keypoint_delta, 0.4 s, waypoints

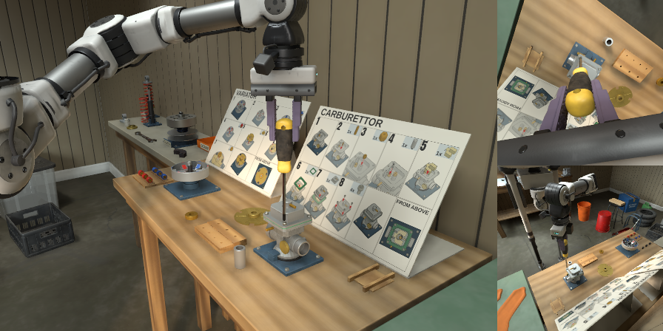R 60 178 715, 1 100 1, -97 0 24, 31. Base. Camera 462, -1 32 95, 100 3 0

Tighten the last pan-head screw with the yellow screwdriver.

R499500501485501537518501461 B500500500
